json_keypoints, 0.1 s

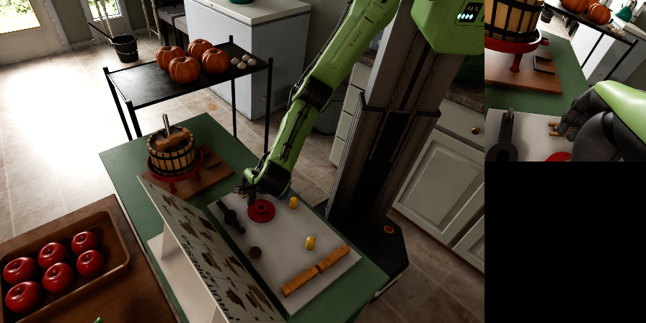R 346 -473 100, 0 -14 -99, -94 -33 5, 33, tips 14 23 124, 23 71 126, 7 70 125, -10 40 66. Base. Camera 902 -365 771, -71 -16 -68, -20 98 -2
{"arm": {"points": [346.9, -456.4, 218.8, 371.3, -464.0, 98.6, 321.6, -481.5, 101.2], "thumb": [14.5, 22.6, 124.4], "index": [23.5, 70.7, 125.5], "middle": [6.9, 70.0, 125.0], "ring": [-10.1, 40.3, 66.3]}, "base": [0.0, 0.0, 0.000]}

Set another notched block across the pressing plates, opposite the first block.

{"arm": {"points": [346.7, -456.0, 218.8, 371.0, -463.8, 98.6, 321.3, -481.4, 101.3], "thumb": [14.7, 22.6, 124.4], "index": [23.9, 70.6, 125.5], "middle": [6.9, 70.1, 125.0], "ring": [-10.1, 40.3, 66.0]}, "base": [0.0, 0.0, 0.120]}
